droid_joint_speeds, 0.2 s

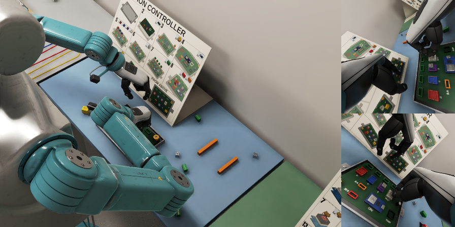R joints 48 15 -85 110 5 -95 86, 392 1 852, 3 0 -100, 100 -1 3, 0, tips 14 42 124, 18 51 126, 7 44 65. L joints 56 42 -75 107 47 -49 20, 462 98 880, 2 -2 -100, -68 73 -3, 18, tips 15 -24 124, 15 -70 125, 6 -43 74. Torso joints 350. Base. Camera -57 -648 1917, 42 47 -78, 76 -65 1

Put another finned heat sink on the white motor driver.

[0.00, 0.04, 0.05, 0.01, 0.00, -0.02, 0.03, 1.00, -0.004, -0.071, 0.015, -0.014, 0.080, 0.016, 0.000, 0.003, 0.014, 0.00, 0.00, 0.00, 0.00, 0.00, 0.00, 0.00, 0.82, 0.000, 0.000, 0.000, 0.000, 0.000, 0.000, 0.000, 0.000, 0.000, 0.000, 0.000, 0.000, 0.00]
